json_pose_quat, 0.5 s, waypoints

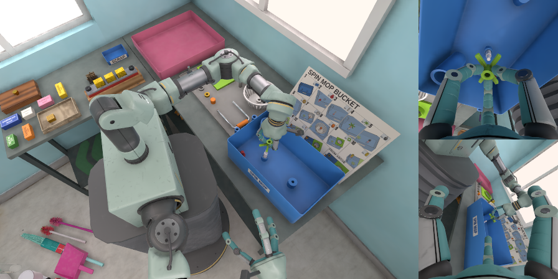R 263 -252 292, -1 100 -7, 93 4 38, 142, tips 0 -82 147, 71 41 147, -71 41 147. L 480 35 158, -1 0 -100, -18 -98 0, 18, tips 0 15 145, 15 -10 146, -16 -9 146. Base. Camera 161 -353 984, 10 50 -86, 95 -31 -8
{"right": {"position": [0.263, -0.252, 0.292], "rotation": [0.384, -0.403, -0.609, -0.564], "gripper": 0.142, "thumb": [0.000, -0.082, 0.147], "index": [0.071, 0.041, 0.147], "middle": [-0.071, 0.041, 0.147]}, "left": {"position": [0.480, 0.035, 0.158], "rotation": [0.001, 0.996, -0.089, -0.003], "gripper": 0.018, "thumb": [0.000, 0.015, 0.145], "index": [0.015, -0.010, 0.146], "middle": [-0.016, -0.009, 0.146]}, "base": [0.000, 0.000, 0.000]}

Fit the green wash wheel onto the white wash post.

{"right": {"position": [0.263, -0.251, 0.291], "rotation": [0.384, -0.404, -0.610, -0.564]}, "left": {"position": [0.479, 0.034, 0.143], "rotation": [0.002, 0.996, -0.089, -0.002], "gripper": 0.003, "thumb": [0.000, 0.003, 0.139], "index": [-0.004, 0.003, 0.135], "middle": [0.002, 0.002, 0.134]}}
